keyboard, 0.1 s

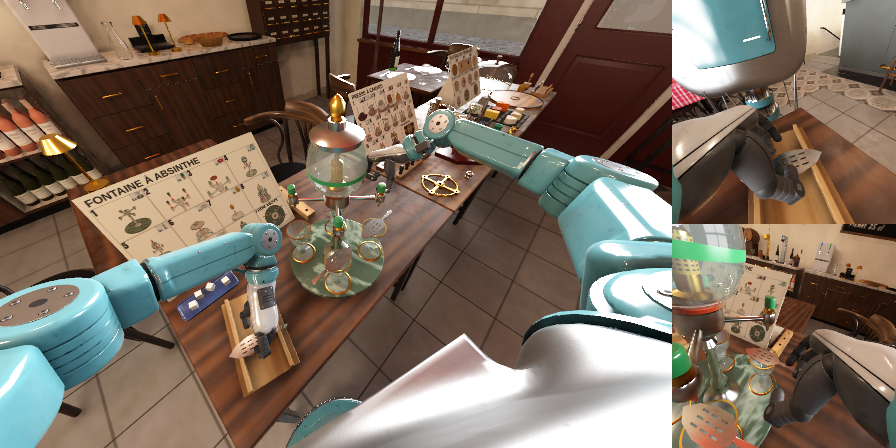R 91 395 489, -33 87 -37, -76 -1 65, 25, tips 16 19 107, 17 75 108, 6 43 74. L -184 528 140, -40 87 -29, -59 0 81, 27, tips 16 -18 106, 16 -76 108, 6 -44 74. Base. Camera 574, 0 74 67, 100 0 0

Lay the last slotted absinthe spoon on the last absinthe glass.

L> a1 f2 e2
